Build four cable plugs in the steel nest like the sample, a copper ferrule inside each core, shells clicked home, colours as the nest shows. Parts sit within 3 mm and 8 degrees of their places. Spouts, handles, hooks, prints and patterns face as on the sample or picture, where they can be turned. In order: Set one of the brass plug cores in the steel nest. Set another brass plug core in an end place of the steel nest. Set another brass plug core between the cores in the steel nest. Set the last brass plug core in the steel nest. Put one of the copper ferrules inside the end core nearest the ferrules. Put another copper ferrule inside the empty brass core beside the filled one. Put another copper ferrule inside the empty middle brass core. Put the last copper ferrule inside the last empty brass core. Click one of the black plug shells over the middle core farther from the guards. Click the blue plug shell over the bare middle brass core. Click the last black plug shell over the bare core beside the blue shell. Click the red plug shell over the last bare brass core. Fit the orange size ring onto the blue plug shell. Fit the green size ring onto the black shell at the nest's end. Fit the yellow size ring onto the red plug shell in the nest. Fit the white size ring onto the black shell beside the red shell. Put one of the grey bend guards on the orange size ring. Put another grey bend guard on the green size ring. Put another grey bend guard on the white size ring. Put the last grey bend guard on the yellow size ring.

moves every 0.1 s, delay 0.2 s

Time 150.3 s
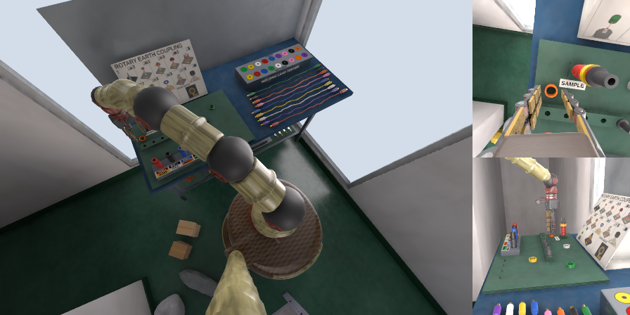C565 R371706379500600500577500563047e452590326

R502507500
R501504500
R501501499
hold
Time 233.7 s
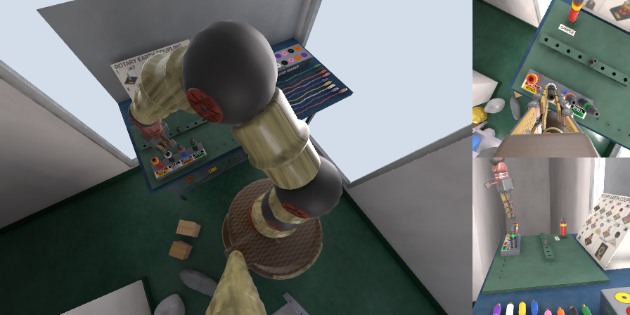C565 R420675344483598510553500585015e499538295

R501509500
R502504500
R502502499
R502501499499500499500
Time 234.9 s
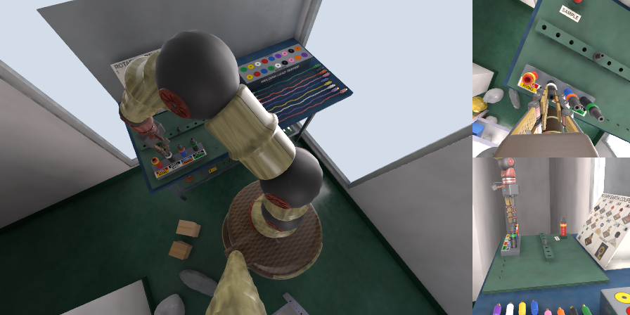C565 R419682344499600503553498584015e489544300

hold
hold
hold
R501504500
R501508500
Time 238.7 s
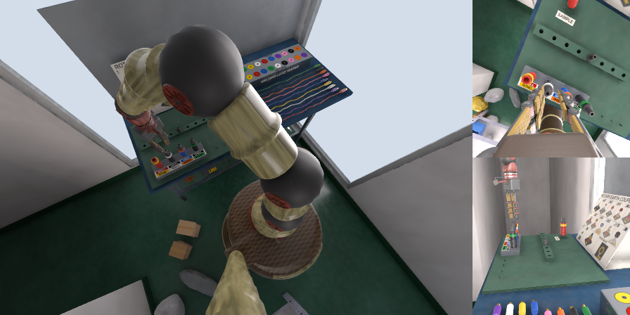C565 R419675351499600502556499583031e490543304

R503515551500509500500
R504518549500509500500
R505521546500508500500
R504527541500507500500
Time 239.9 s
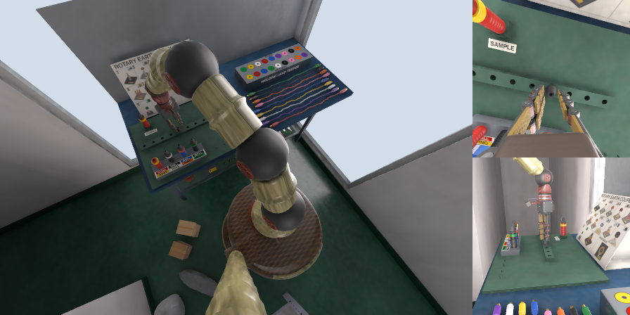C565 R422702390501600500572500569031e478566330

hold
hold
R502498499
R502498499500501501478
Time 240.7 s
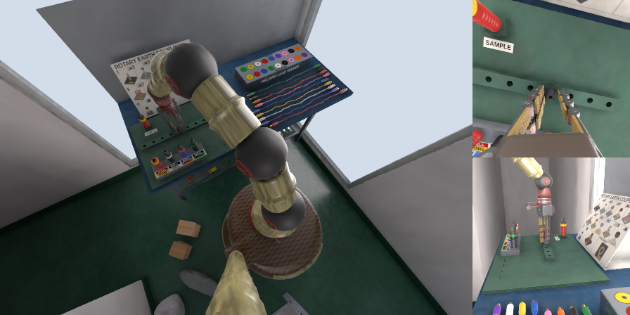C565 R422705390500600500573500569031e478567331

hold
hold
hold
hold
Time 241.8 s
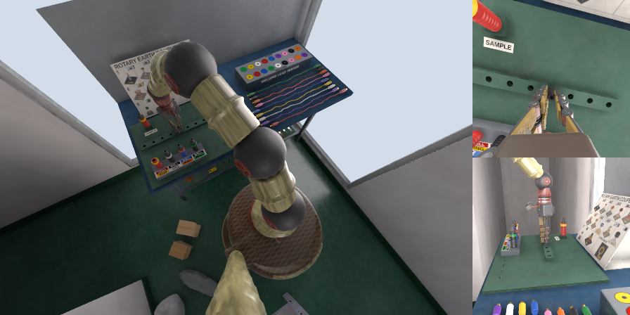C565 R422705390500600500572500569015e478567331

hold
hold
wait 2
R501495500
R501492500
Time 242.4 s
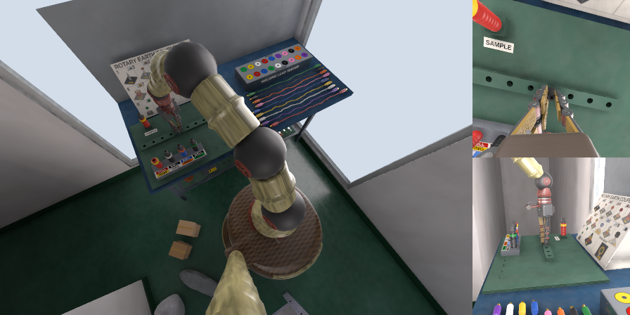C565 R422705390500600500572500569014e478567331

R502487500
R501484498
R499478492501498501500
R497474483502496501500
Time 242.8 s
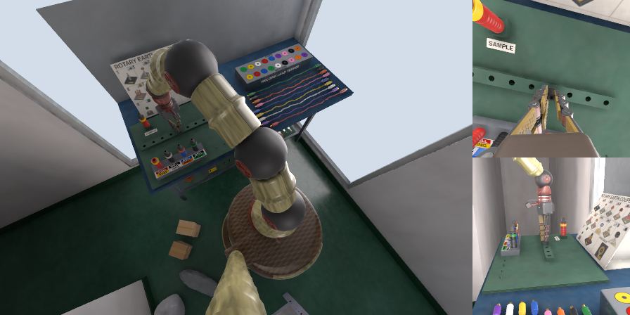C565 R422702390500600500572500569014e478565331

R494471471502494502500
R490470461503492504500
R488469456503490505500
R488470454503489505500
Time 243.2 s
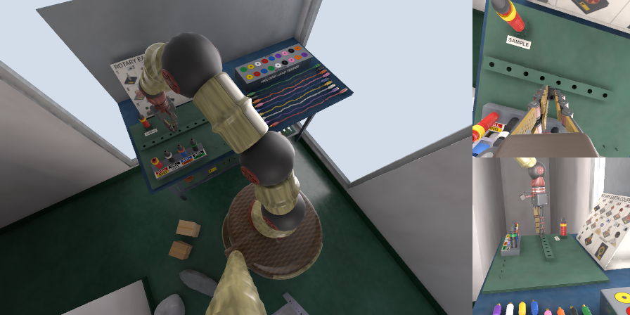C565 R419692381497600503568500574014e481558323

R489472453503488505500
R488474453503488505500
R488475452502489505500
R488476453501491505500
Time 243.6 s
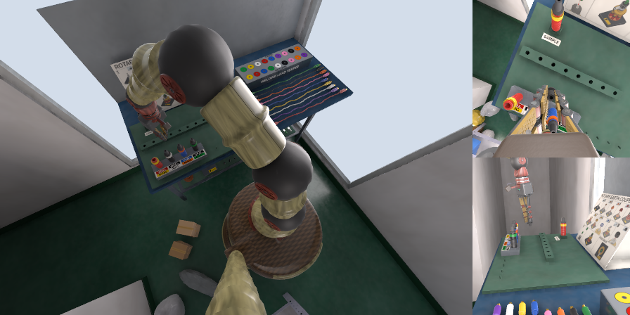C565 R414680362489599508555499584014e487547309

R489480456501494504500
R490485461
R493494470
R495502480
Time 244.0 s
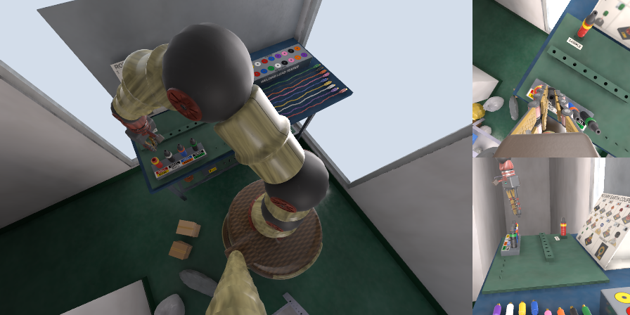C565 R408672344482598510545499589014e493540297

R498507490
R500508497
R502506499
R503503500
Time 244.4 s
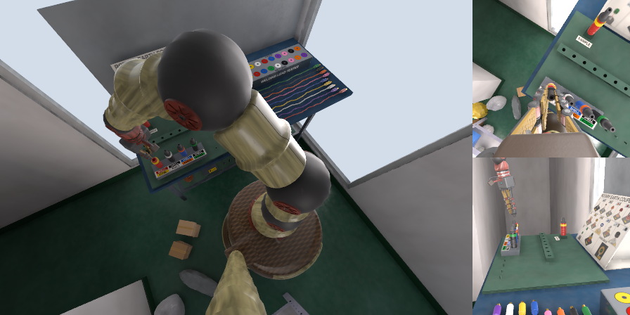C565 R406673337482598509545500589014e492539293

R502500499
hold
hold
hold
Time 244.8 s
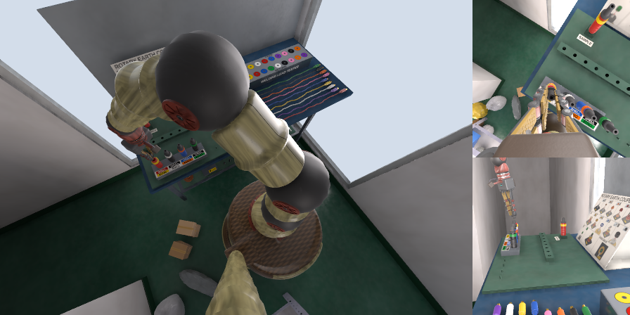C565 R406675336482598509545500589014e491540294

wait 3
R501505500501500500500
R501512500502500500500
R501514499
R501509499
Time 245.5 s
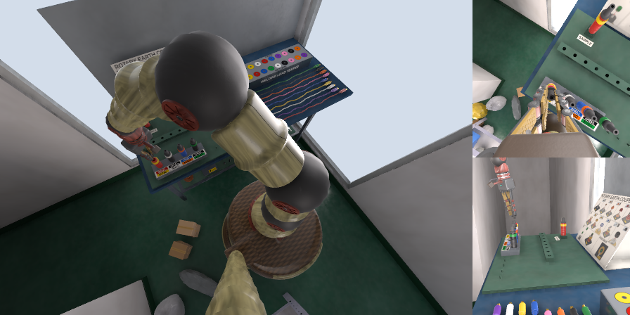C565 R406677337483598510545499589014e489541294

R502505499
R503502499
R503500499499500499500
R502499499498500497500
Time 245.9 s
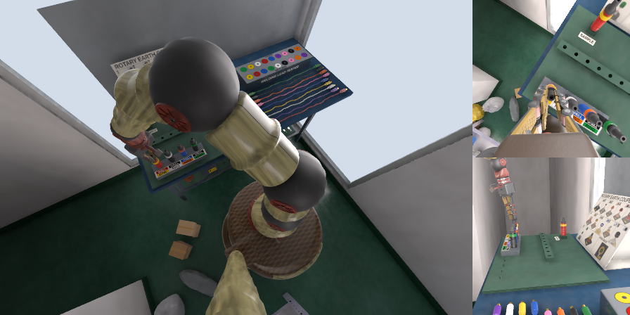C565 R406681336483598511545498589014e489542295

R500500501496500492500
R497500502495500489500
R496500502495500489500
R497500501496500492500
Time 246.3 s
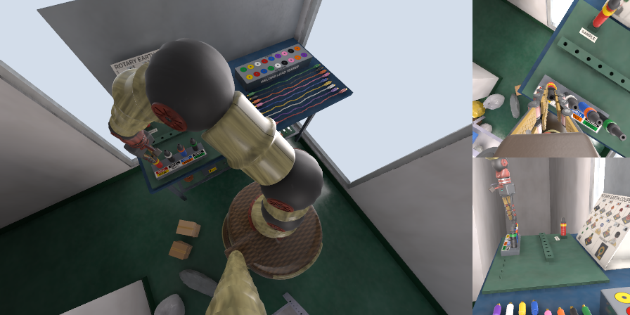C565 R405682337490599507545498589014e483545298

R500500500498500496500
hold
hold
hold
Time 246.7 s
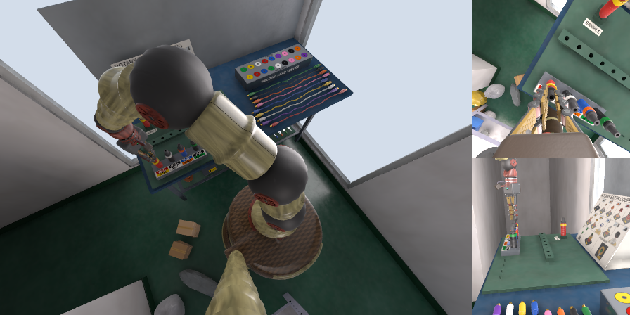C565 R405682337500600502545498589014e480547299

R501504500
R501508500
R503511499
R504512499
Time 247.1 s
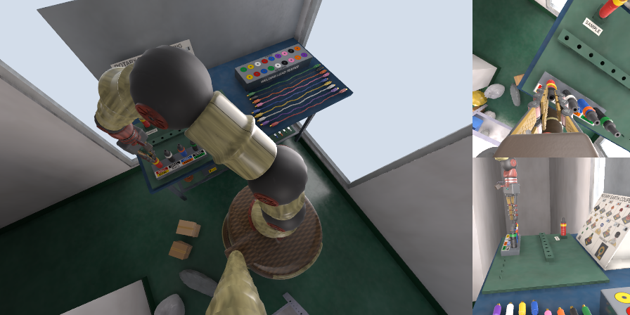C565 R404682337500600502545498589014e479547299

R504514499
R504515498
R505518498
R505520498
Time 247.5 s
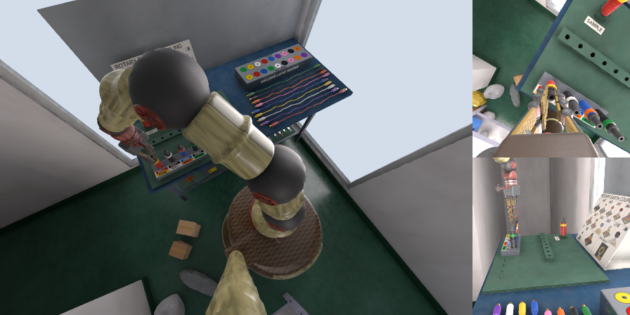C565 R404685338499600502545498589014e477549300

R505521498
R505520498
R505515498
R504509499
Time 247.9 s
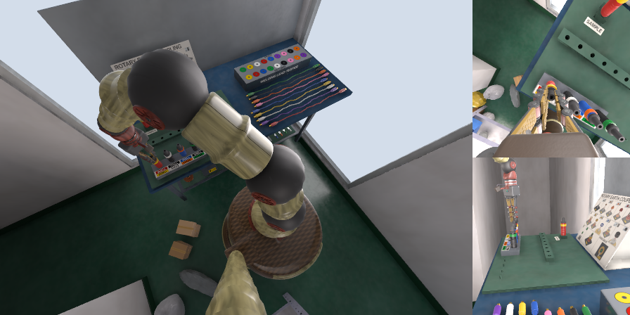C565 R402685338499600503545498589014e475549301

R503503499
R502499499
R503498499
hold
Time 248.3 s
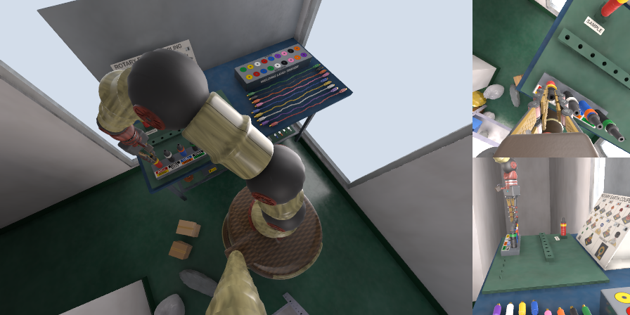C565 R403685338500600502545498589014e477549300

hold
R503498499500500500512
hold
hold
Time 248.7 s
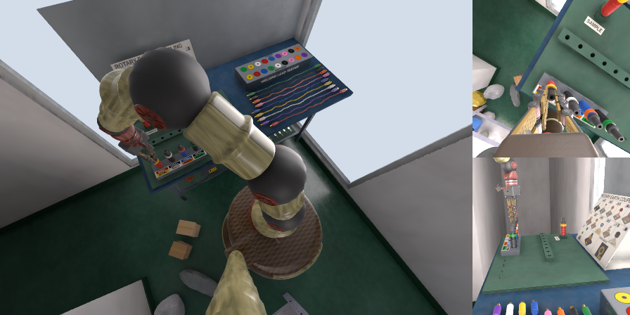C565 R404685337499600502545498589014e478548300

hold
hold
hold
hold
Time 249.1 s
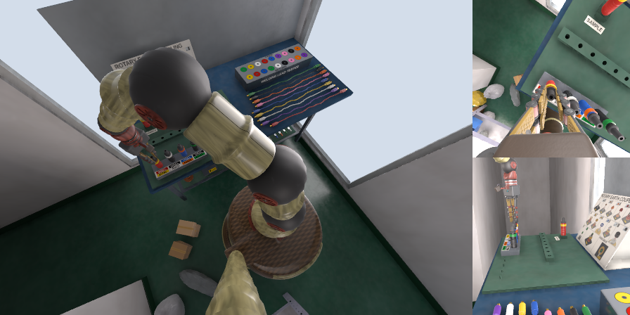C565 R405685337500600502545498589024e478548300

hold
R501494500500500500534
R501487500
R501476499
R502468499
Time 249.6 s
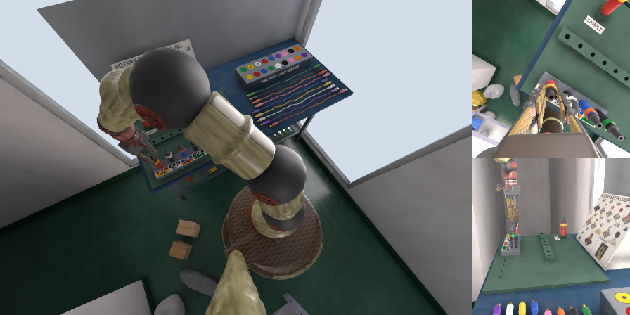C565 R405684337500600502545498589026e478548300

R502464499
R502465500
R502471500
R501478500
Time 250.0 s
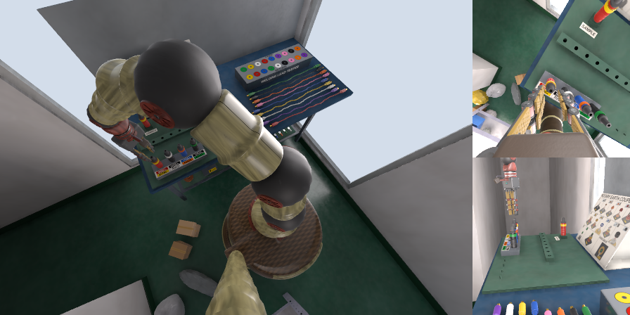C565 R404673337500600502545498589035e483544297

R501484500
R501490499
R502495499
hold
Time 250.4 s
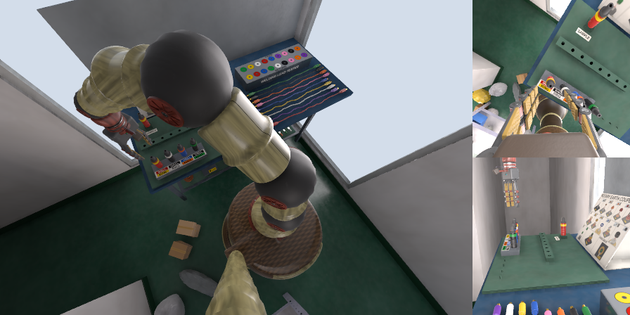C565 R404663337500600502545498589060e487541296

hold
hold
hold
hold
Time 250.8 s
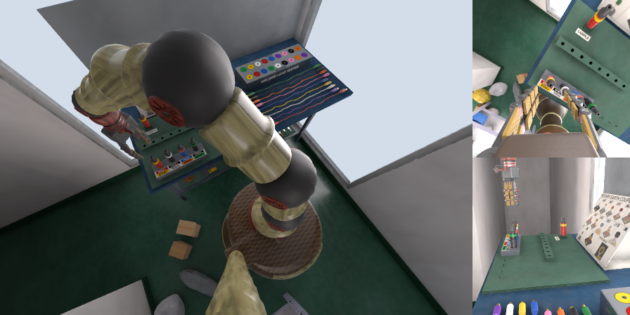C565 R404662337500600502545498589060e487540295

hold
hold
hold
hold
